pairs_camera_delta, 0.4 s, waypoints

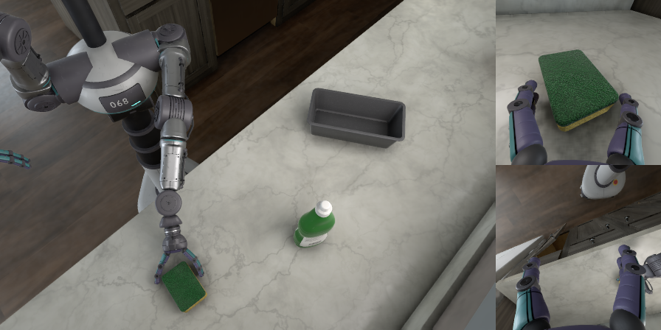R -491 15 638, 2 48 88, 89 -41 20, 83, tips 0 -50 96, 8 49 97, -8 49 97. L -158 258 746, 17 98 -6, -98 17 -7, 83, tips 0 52 94, 8 -50 96, -8 -50 96. Camera 1710, -2 -48 -88

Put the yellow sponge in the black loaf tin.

R: position x=+0 y=+0 z=+0 | L: position x=+0 y=+0 z=+0 rotation rx=+0.4 ry=-0.1 rz=-0.5 grip=-20 thumb thumb_x=+0 thumb_y=-11 thumb_z=+1 index index_x=+0 index_y=+17 index_z=+1 middle middle_x=+0 middle_y=+17 middle_z=+1
